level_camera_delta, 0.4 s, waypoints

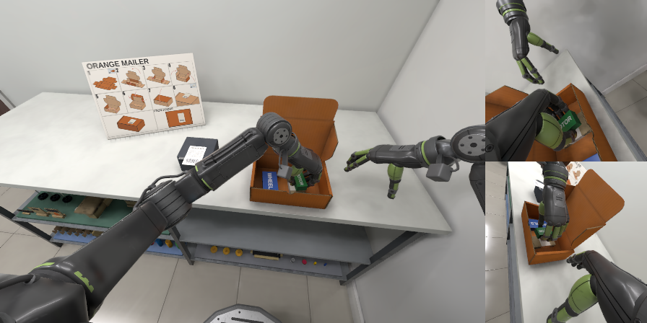R 344 422 337, -1 100 -1, -62 0 79, 96, tips 15 -14 122, 21 107 124, 4 108 124, -13 108 121, -28 105 101. L 174 467 365, 0 100 10, -100 0 2, 27, tips 16 -24 124, 21 -67 125, 4 -66 124, -12 -64 122, -28 -63 109. Base. Head 7 46. Camera 1337, 0 72 70, 100 0 0

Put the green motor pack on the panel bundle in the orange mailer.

R499500500t500500499m500500500r500500500l500500500 L499533504500500499485t499491498i500503499m500503499r500502500l500500500 B500500500
